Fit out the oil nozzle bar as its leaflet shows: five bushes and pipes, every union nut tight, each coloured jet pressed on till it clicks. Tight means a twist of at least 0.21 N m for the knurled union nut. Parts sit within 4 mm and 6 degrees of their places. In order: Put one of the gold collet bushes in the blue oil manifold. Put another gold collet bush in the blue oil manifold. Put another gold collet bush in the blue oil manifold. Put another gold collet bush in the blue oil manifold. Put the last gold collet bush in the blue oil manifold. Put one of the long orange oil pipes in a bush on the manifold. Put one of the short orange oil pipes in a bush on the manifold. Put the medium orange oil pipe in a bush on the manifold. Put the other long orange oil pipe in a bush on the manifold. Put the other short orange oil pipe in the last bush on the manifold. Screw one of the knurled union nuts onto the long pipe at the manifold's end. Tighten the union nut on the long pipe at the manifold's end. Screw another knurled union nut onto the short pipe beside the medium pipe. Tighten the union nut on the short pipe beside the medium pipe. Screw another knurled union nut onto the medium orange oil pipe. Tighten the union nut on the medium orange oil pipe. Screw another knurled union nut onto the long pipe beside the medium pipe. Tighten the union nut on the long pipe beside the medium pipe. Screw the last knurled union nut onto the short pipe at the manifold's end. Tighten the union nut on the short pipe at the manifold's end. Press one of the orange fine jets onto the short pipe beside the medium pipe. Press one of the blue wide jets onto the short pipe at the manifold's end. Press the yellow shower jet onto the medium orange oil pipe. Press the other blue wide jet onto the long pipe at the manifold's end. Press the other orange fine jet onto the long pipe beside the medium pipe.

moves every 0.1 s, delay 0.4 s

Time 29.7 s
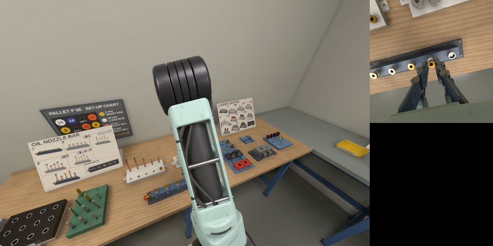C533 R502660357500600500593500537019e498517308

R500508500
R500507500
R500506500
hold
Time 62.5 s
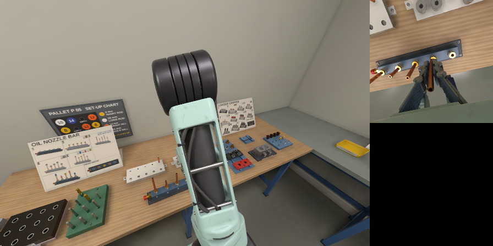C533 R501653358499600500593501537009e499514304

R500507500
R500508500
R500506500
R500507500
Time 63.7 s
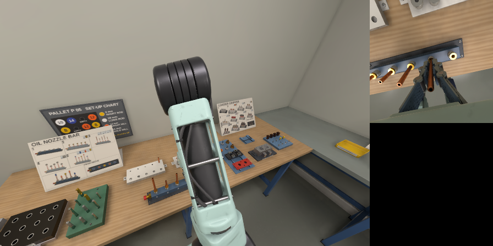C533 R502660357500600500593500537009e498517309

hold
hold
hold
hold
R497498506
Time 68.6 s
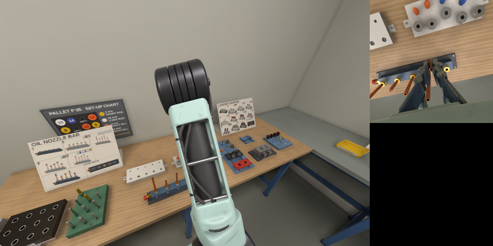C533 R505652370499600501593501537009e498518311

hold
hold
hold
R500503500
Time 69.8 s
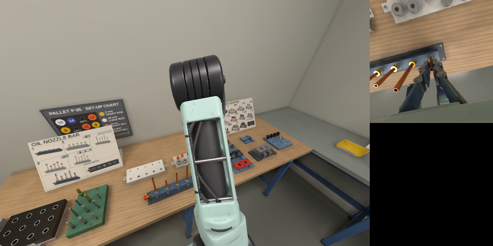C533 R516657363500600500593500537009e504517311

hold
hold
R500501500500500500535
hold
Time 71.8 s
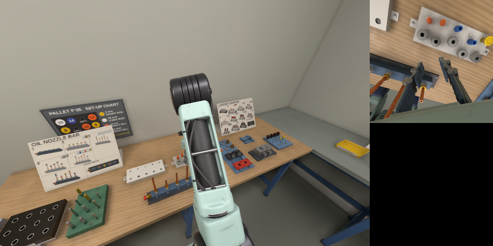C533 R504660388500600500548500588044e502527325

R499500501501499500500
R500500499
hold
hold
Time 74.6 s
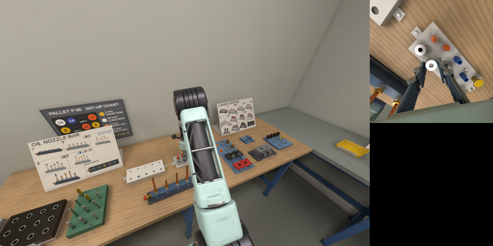C533 R499669397499600501512499599031e503538335

R471470464499465499500
R471472463499465500500
R471473463499465500500
R470474462499465500500
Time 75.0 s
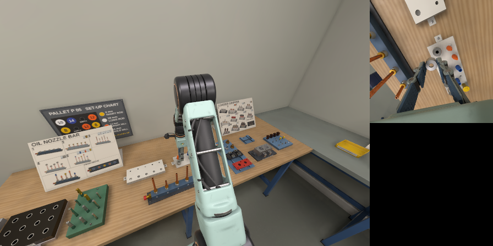C533 R491654387499600501470499595031e504527325

R470476461499466500500
R470477460499465500500
R471479460499466500500
R471482457499466500500
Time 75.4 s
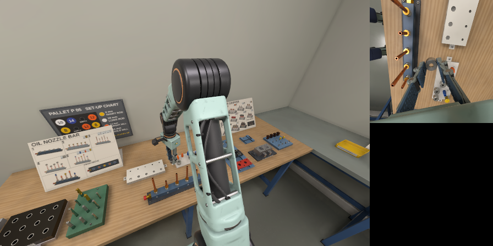C533 R478642371500600501426499568031e505517311

R474487457499467500500
R483497466499473501500
R491505477499481501500
R496506489499491501500
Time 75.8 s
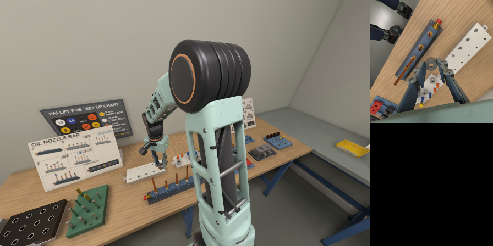C533 R465633354500600501402500522031e507510298

R499503496500497500500
hold
hold
R500506500
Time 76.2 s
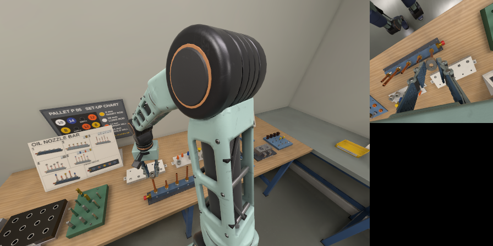C533 R459632341500600500401500486031e508508291

R499513500
R499514500
R500510500
R500507500
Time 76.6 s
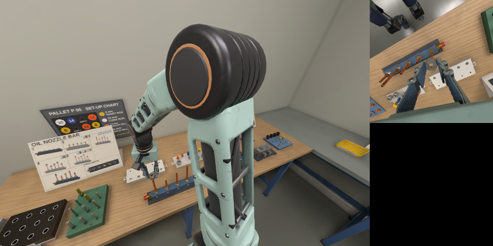C533 R459632340500600501401500485031e508508291

R500508501500499500500
R500517501500493500500
R501526500500487500500e490508516
R501530500500485500500
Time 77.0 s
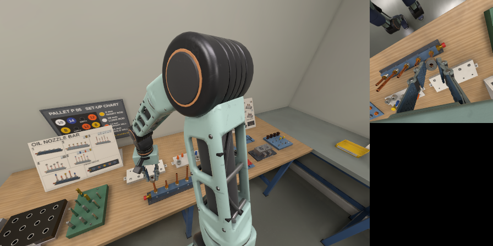C533 R459638340500600500401500485031e506509294

R500530500500484500500
R500530500500484500500
R500529500501484501500
R500524500501484501500
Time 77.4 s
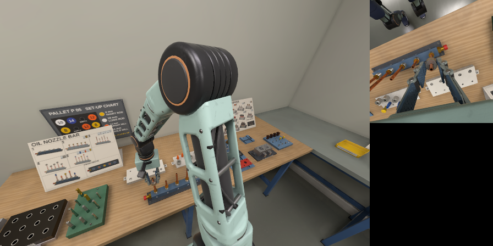C533 R459646340500600500404500472031e503511299

R500517500500484500500
R500511500500483500500e503508514
R500507500500485500500e507506513
R501505500500491500500e506505510
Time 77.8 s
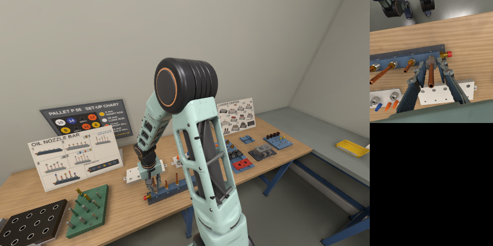C533 R459659340499600500413500450031e499517308

R500504500e503504506
R501502501e502502503
hold
hold
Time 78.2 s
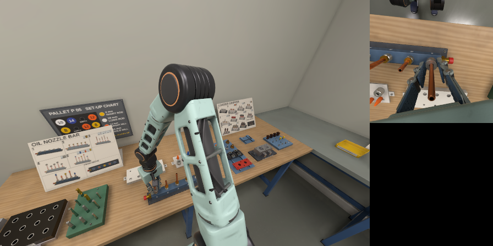C533 R458664340499600500427499432031e500520315

hold
R501502500500525500500
R501502500500550500500
R501502500500560500500
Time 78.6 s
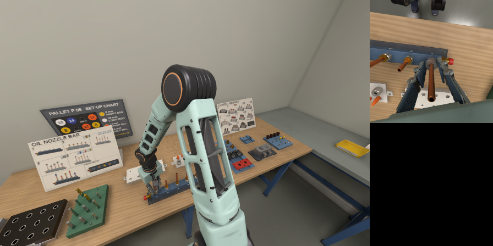C533 R458664340499600500428499431031e501521316

R501502500500560500500
R501502500500560500500
R500502500500560500500
R500502500500561500500e482499487
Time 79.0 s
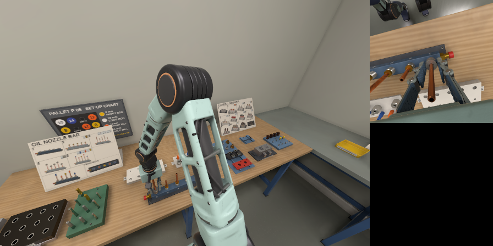C533 R459664340499600500405499470031e499520314

R500502500500561500500
R500502500500560500500
R500501500500560500500
R500501500500561500500
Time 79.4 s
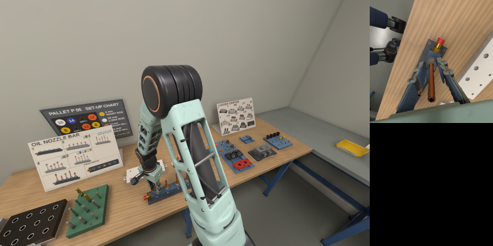C533 R459664340499600500417499556031e492519309

R500501500500561500500
R500501500500562500500e482503486
R500501500500561500500
R500501500500561501500
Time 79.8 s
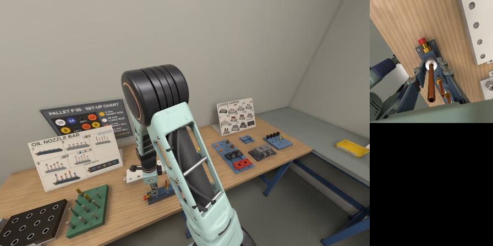C533 R459664340500600500490500599031e486519304

R500501500500560501500
R500501500500561500500
R499501500499561500500e481507486
R500501500499561501500
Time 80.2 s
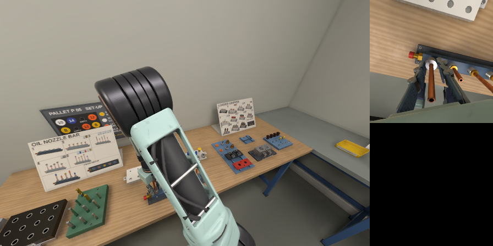C533 R459664340500600500579500561031e478520297

R500501500500561500500
R500501500500561500500
R500501500500560500500e480510484
R500501500500560500500
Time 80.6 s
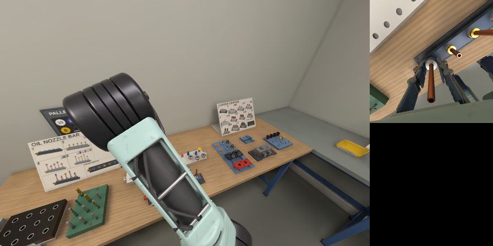C533 R459664340500600500599500488031e473522293

R500501500500561500500
R500501500500561500500
R500501500500561500500
R500500500500560500500e479517483
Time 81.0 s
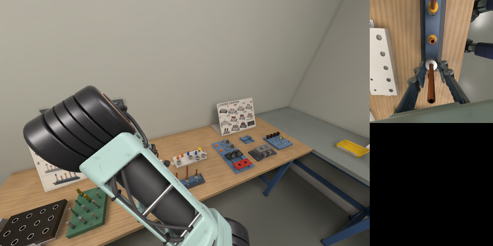C533 R459665340499600500553500415031e465525287

R500500500499560500500
R500500500499560500500
R500500500499556500500
R500500500500535500500
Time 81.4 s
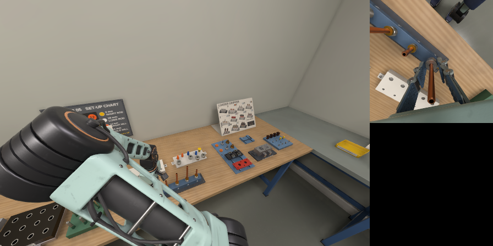C533 R459665340499600500467500406031e458530281

hold
R500500500500502500500
hold
hold
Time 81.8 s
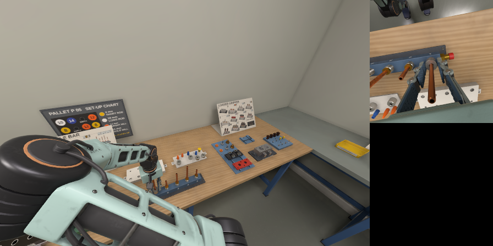C533 R459665340500600500408500461031e451537275

R500500500500500500511
hold
hold
hold
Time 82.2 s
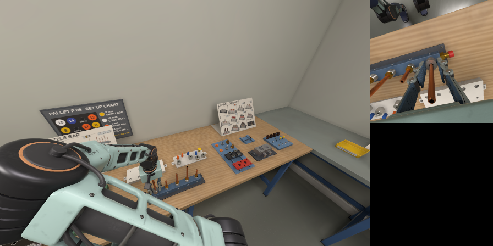C533 R459665340500600500406500465031e450538274

R500500500500496500500
R500500500500476500500e504496504
R500500500500456500500
R500500500500446499500
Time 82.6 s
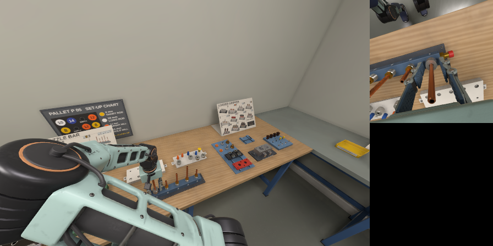C533 R459665340500600500406500465042e450538274

R500500500500443500500
R500500500500444500500
R501500500500443500500
R500499500500444500500e515489512
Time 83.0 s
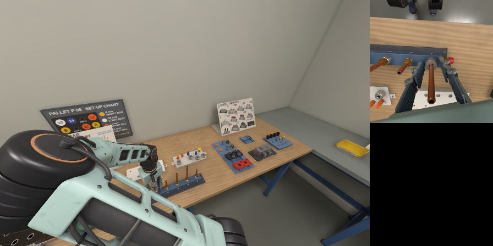C533 R459665340500600500431500428042e452536276

R500499500500445500500
R500500500500443500500
R500500500500443500500
R500500500500444500500
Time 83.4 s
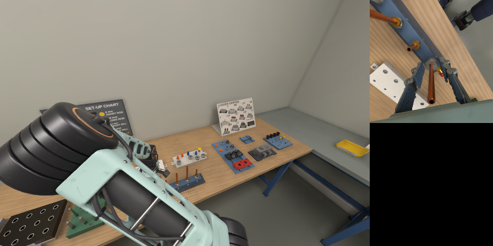C533 R459665340500600500508500400042e459529282

R500500500500445500500
R500500500500444500500
R500500500500444500500e514495511
R500500500500445500500
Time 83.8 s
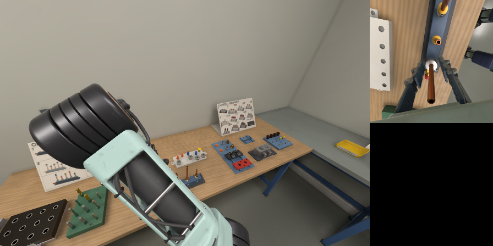C533 R459665340500600500580500440042e466524288

R500500500500445500500
R500499500500445500500
R500499500500444500500
R501500500500444500500
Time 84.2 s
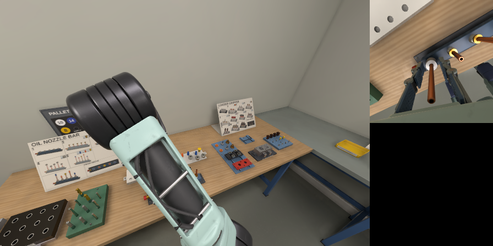C533 R459665340500600500598500521042e473521294

R500500500500443500500
R500500500500444500500e511499510
R500500500500445500500
R500500500500444500500
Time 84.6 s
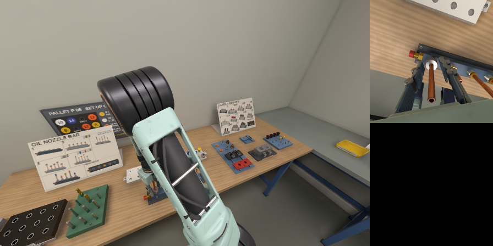C533 R459664340500600500550500587042e480520299

R500500501500445500500
R500500500500444500500
R500500499500443500500
R500500500500445500500
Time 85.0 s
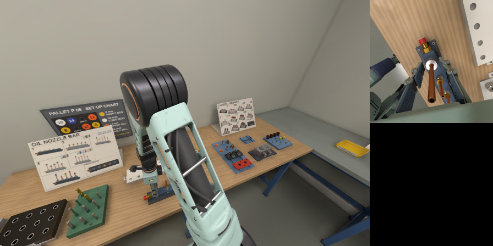C533 R459664340499600500468500595042e486519304

R500500500500445500500
R500500500500444500500e511502509
R501500500500443500500
R500501500500444500500
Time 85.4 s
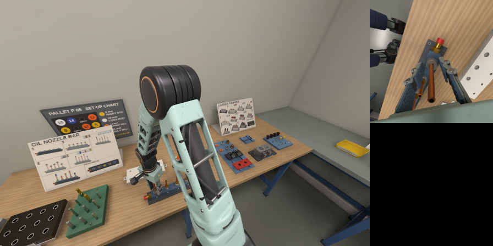C533 R459664340499600500408500539042e492519309

R500501500500449500500e518505515
R500500500500468500500
R501499500500489500500
hold
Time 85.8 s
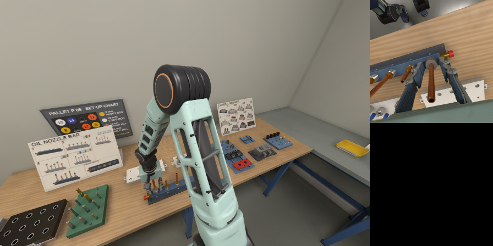C533 R459664340500600500410500457042e497520313

hold
R500501500500500500460
R500501500500500500460
R500500500500500500460
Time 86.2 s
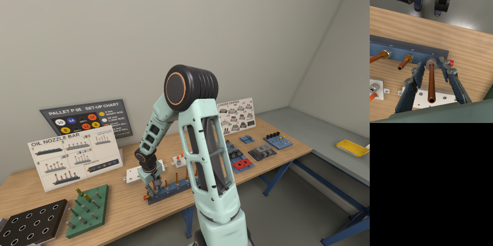C533 R459664340500600500434500425042e502521317

hold
hold
hold
R500500500500504500500
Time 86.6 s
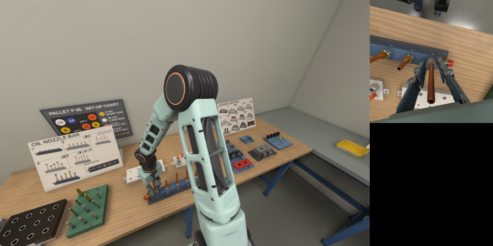C533 R459664340500600500434500425031e502521317

R500500500500525500500
R500500500500547500500
R500500500500557500500
R500500500500560501500
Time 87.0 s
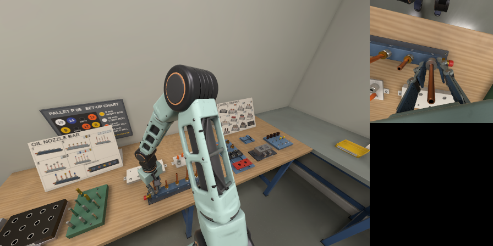C533 R459664340500600500433500426031e502521317

R500500500500560501500
R500500500500559500500
R500500500500559500500
R500500500500559500500
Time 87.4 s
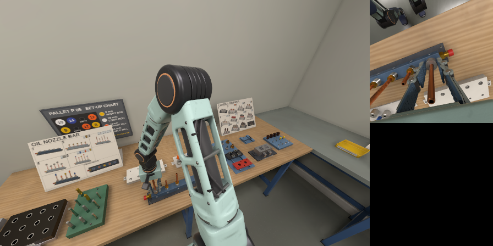C533 R459664340500600500401500485031e498520314

R500500500500559500500
R501500500500559500500e484499487
R501500500500559500500
R501500500500560500500
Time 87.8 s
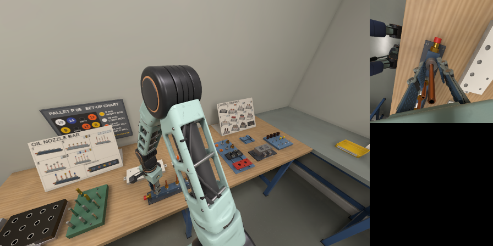C533 R459664340499600500427500568031e492519309

R501500500500559500500
R501500500500559500500
R500500500500559500500
R500500500499559500500
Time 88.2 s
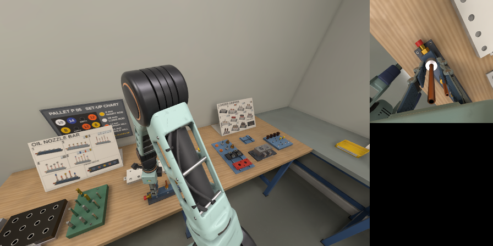C533 R459665340499600500506500600031e486519304

R500500500499559500500e482504486
R500500499500559500500
R500500499500560500500
R500500499500559500500
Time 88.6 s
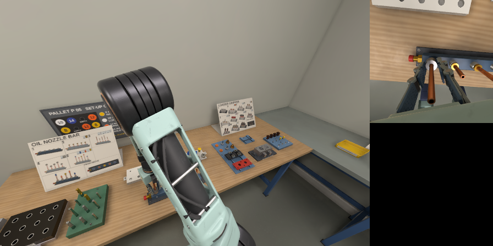C533 R459665340500600501582500558031e480520299

R500500499500560500500
R500500499500560500500
R500500499500559500500
R500500500500559500500e480511483
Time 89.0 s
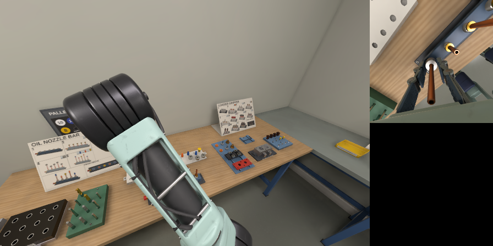C533 R459665340500600500596500473031e473522293

R500500500500559500500
R500500500500559500500
R500500500500560500500
R500500500500560500500
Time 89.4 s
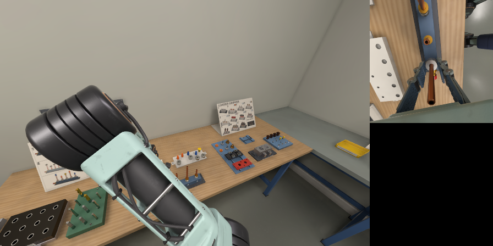C533 R459665340500600500539500408031e466525287

R500500500500559500500e481517485
R500500500500555500500
R500500500500535500500
hold
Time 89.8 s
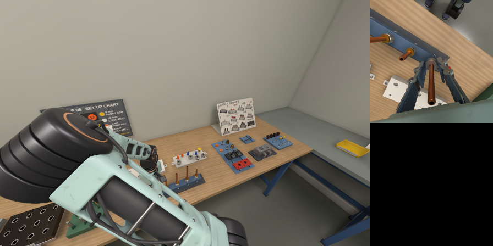C533 R459665340500600500453500412031e458530281

hold
hold
R500500500500500500511
hold
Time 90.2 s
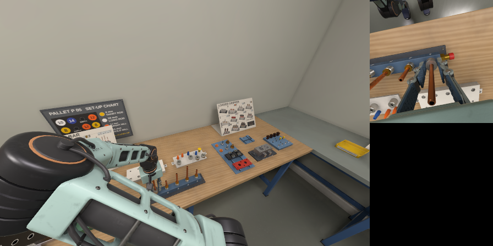C533 R459665340500600500409500458031e451536276

hold
hold
R500500500500487500500
R500500500500463500500
R500500500500446499500
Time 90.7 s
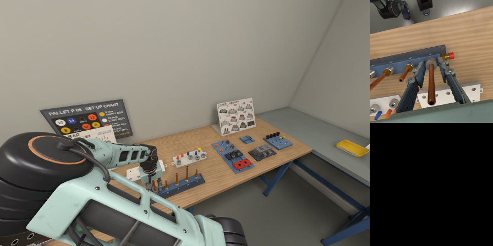C533 R459665340500600500409500458041e451536276

R500500500500441499500e515487513
R500500500500440500500
R500500500500441500500
R501499500500441500500e517489514
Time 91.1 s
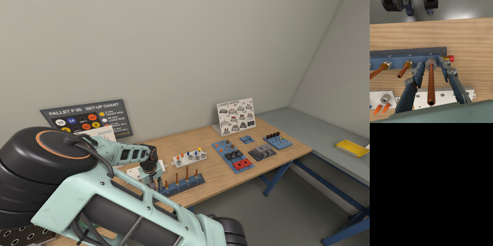C533 R459665340500600500423500436042e453534278

R500499500500441500500
R500500500500440500500
R500500500500440500500
R500500500500441500500
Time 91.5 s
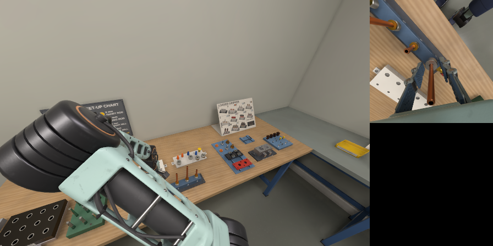C533 R459665340500600500501500400042e461528284

R500500500500440500500
R500500500500441500500
R500499500500441500500e514496511
R500500500500441499500
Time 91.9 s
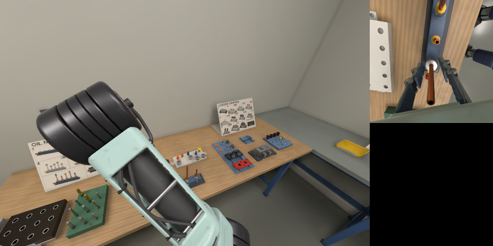C533 R459665340500600500579500438042e468524290

R500500500500440499500
R500500500500441500500
R500500500500441500500
R500500500500441500500
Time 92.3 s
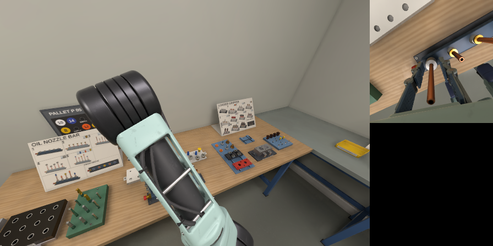C533 R459665340499600500597500523042e476521296

R500499500500441500500
R500499500500441500500
R500500500500441500500
R500501500500440500500e512501511
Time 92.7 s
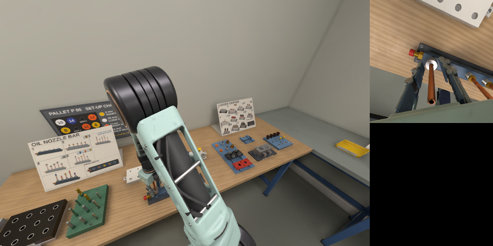C533 R459665340500600501543500591042e482520301

R501501500500441500500
R500500500500441499500
R500500500500440499500
R500500500500441500500
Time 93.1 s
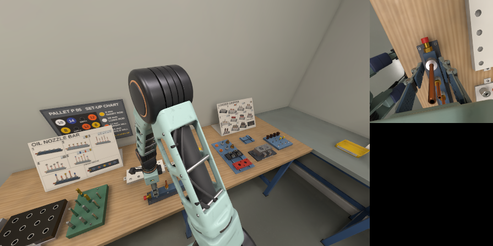C533 R459665340499600500456499590042e489519307

R500500500500441500500
R500500500500441500500
R500500500499441500500
R501500500500454500500
